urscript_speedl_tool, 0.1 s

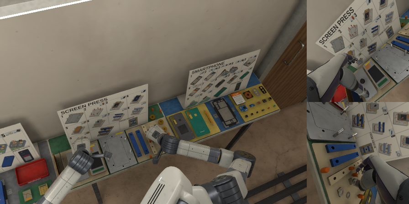R 123 1372 605, 19 93 33, -81 -4 58, 13, tips 15 27 124, 15 67 125, 7 44 75, -10 40 66, -22 39 59. L -188 1232 454, 0 100 0, 24 0 -97, 96, tips 15 12 123, 21 -106 124, 4 -106 125, -13 -107 122, -28 -104 102. Base. Camera 1404, 7 86 51, 100 -8 0

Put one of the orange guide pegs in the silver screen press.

speedl(in_tool([0.000, 0.000, 0.000, 0.00, 0.00, 0.00]), a=5) # right
rq_move(224) # right
set_thumb([0.000, 0.030, 0.000]) # right
set_index([0.008, -0.024, -0.004]) # right
set_middle([0.000, 0.000, 0.000]) # right
set_ring([0.000, 0.000, 0.000]) # right
set_little([0.000, 0.000, 0.000]) # right
speedl(in_tool([0.000, 0.000, 0.000, 0.00, 0.00, 0.00]), a=5) # left
rq_move(0) # left
set_thumb([0.000, 0.000, 0.000]) # left
set_index([0.000, 0.000, 0.000]) # left
set_middle([0.000, 0.000, 0.000]) # left
set_ring([0.000, 0.000, 0.000]) # left
set_little([0.000, 0.000, 0.000]) # left
set_base([0.000, 0.000, 0.00])
